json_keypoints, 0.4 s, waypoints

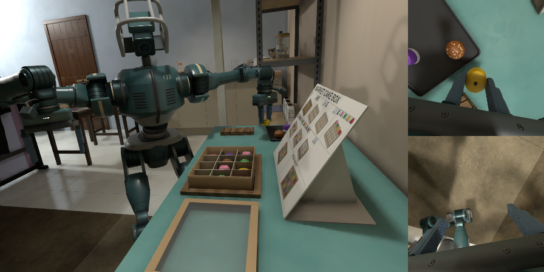R 397 -338 163, 0 0 -100, -1 -100 0, 110. L 243 460 96, 0 0 -100, 20 -98 0, 35. Base. Camera 1153 -169 373, -90 32 -29, 36 93 -9
{"right": {"points": [397.0, -338.1, 283.3, 397.8, -273.1, 163.3, 396.8, -403.1, 163.3]}, "left": {"points": [242.5, 459.8, 216.0, 248.1, 432.9, 95.9, 237.2, 487.2, 96.0]}, "base": [0.0, 0.0, 0.000]}

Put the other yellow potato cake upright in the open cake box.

{"right": {"points": [396.9, -338.3, 283.4, 397.7, -273.2, 163.4, 396.7, -403.2, 163.3]}, "left": {"points": [316.1, 332.5, 216.6, 322.1, 305.0, 96.8, 310.2, 358.3, 96.4]}, "base": [0.1, -0.2, 0.000]}
